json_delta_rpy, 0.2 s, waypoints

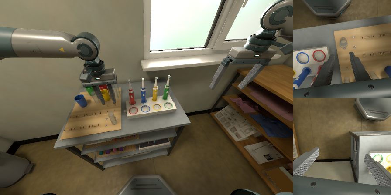R 497 -387 1039, 0 0 -100, 0 100 0, 128. L 482 186 962, 1 0 -100, -18 98 0, 42. Base. Camera 136 -2 1323, 71 -1 -70, -2 -100 0

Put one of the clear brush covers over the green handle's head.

{"right": {"position": {"x": 0.5, "y": -0.1, "z": -0.4}}, "left": {"position": {"x": -21.9, "y": 5.9, "z": -45.7}, "rotation": {"roll": 0.0, "pitch": 0.5, "yaw": 0.0}}, "base": {"forward": -0.1, "left": 0.0, "turn_left": 0.0}}
